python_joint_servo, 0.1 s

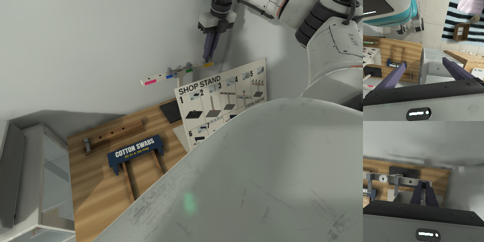R joints 105 72 -97 66 -91 88 10, 495 -600 249, 17 -5 -98, -30 -95 0, 13. L joints 153 39 -111 104 140 -100 60, 329 174 462, 0 0 -100, 0 100 0, 128. Torso joints 388. Base. Head -46 50. Camera 124 -55 573, 45 -46 -76, -72 -70 0
right.servo_j([1.826, 1.264, -1.686, 1.145, -1.585, 1.542, 0.180])
right.gripper.move(0.013)
left.servo_j([2.665, 0.683, -1.946, 1.819, 2.445, -1.745, 1.051])
left.gripper.move(0.128)
torso.move(0.388)
base.move(0.000, 0.000, 0.000)
head.move(-0.797, 0.867)

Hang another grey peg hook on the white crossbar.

right.servo_j([1.822, 1.266, -1.686, 1.146, -1.584, 1.538, 0.180])
right.gripper.move(0.000)
